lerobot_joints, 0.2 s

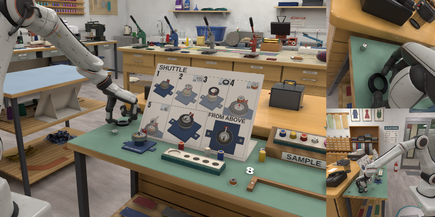R joints -4 24 100 -57 45 70, 708 -37 5, 0 2 -100, 70 -71 -2, 26, tips 21 33 159, 23 100 159, 9 62 98, -14 57 87, -30 57 78. Torso joints 424. Camera -317 -595 447, 89 33 -31, 35 -94 2
{"j1.pos": -4.0, "j2.pos": 24.3, "j3.pos": 100.4, "j4.pos": -56.7, "j5.pos": 44.7, "j6.pos": 69.8, "grip.pos": 19, "thumb_x.pos": 21.0, "thumb_y.pos": 33.4, "thumb_z.pos": 159.0, "index_x.pos": 23.1, "index_y.pos": 99.5, "index_z.pos": 158.8, "middle_x.pos": 8.6, "middle_y.pos": 62.1, "middle_z.pos": 97.7, "ring_x.pos": -13.7, "ring_y.pos": 57.0, "ring_z.pos": 87.3, "little_x.pos": -29.7, "little_y.pos": 56.6, "little_z.pos": 78.3, "t1.pos": 423.8}

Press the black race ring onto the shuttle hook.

{"j1.pos": -4.1, "j2.pos": 24.5, "j3.pos": 100.5, "j4.pos": -56.7, "j5.pos": 44.9, "j6.pos": 69.8, "grip.pos": 8, "thumb_x.pos": 24.0, "thumb_y.pos": 50.4, "thumb_z.pos": 153.0, "index_x.pos": 26.1, "index_y.pos": 83.5, "index_z.pos": 151.8, "middle_x.pos": 8.7, "middle_y.pos": 62.1, "middle_z.pos": 93.7, "ring_x.pos": -13.7, "ring_y.pos": 58.0, "ring_z.pos": 83.3, "little_x.pos": -29.7, "little_y.pos": 57.6, "little_z.pos": 75.3, "t1.pos": 423.3}
